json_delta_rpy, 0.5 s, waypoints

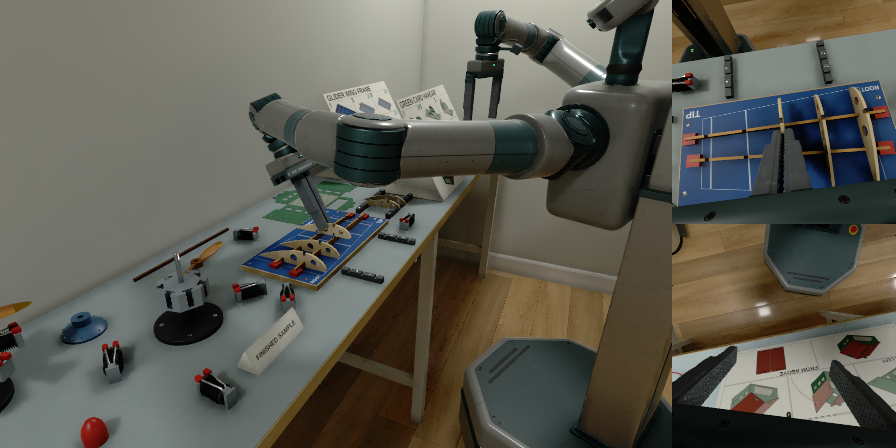R 442 -100 189, 0 0 -100, 0 100 0, 128. L 397 570 54, -44 -16 -88, -34 94 0, 3. Base. Camera -282 1116 433, 69 -60 -40, -66 -75 -2

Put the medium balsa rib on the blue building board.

{"right": {"position": {"x": -0.1, "y": 0.0, "z": 0.0}, "rotation": {"roll": -0.1, "pitch": 0.0, "yaw": 0.0}}, "left": {"position": {"x": -0.3, "y": -0.1, "z": -8.5}, "grip": 0.00}, "base": {"forward": 0.0, "left": -0.1, "turn_left": 0.0}}
